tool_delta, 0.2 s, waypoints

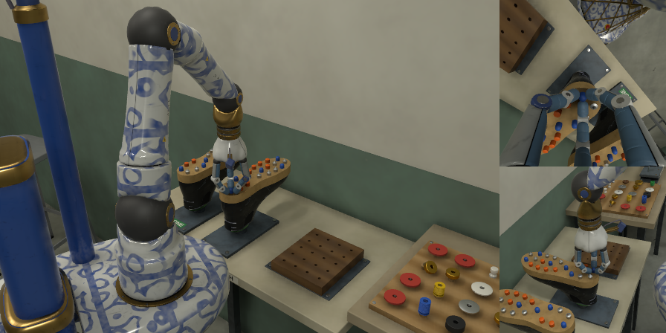R -66 688 1182, -1 100 -1, -89 0 45, 12, tips 0 -14 146, 12 7 146, -11 7 146. Base. Camera 862, -1 47 88, 100 2 0

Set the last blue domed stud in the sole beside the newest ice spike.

R500500500500500499504t500498500i501501500m499501500 B500500500
